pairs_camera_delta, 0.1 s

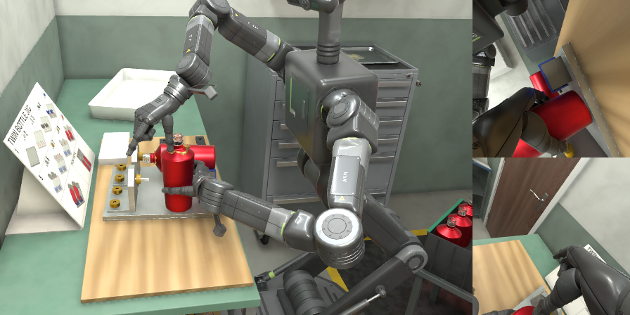R -211 -20 1164, -20 93 32, -73 8 -68, 72, tips 15 -12 123, 16 105 124, 6 44 74, -10 40 66, -22 39 59. L -160 69 1289, -86 1 52, -48 35 -80, 70, tips 15 1 125, 21 -85 126, 4 -84 126, -12 -84 122, -28 -96 106. Base. Camera 762, 5 -89 -46

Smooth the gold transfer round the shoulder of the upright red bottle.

R: position x=-1 y=+7 z=+4 rotation rx=-0.1 ry=+0.0 rz=+0.0 grip=+1 thumb thumb_x=+1 thumb_y=+0 thumb_z=+0 index index_x=+0 index_y=+0 index_z=+0 middle middle_x=+0 middle_y=+0 middle_z=+0 ring ring_x=+0 ring_y=+0 ring_z=+0 little little_x=+0 little_y=+0 little_z=-1 | L: position x=+0 y=+0 z=+0 rotation rx=-0.1 ry=+0.1 rz=-0.1 grip=-15 thumb thumb_x=-3 thumb_y=-41 thumb_z=-3 index index_x=+0 index_y=+22 index_z=-3 middle middle_x=+1 middle_y=+12 middle_z=-2 ring ring_x=+0 ring_y=+7 ring_z=-1 little little_x=+0 little_y=+2 little_z=+1 | base forward=+0 left=+0 turn_left=+0.0
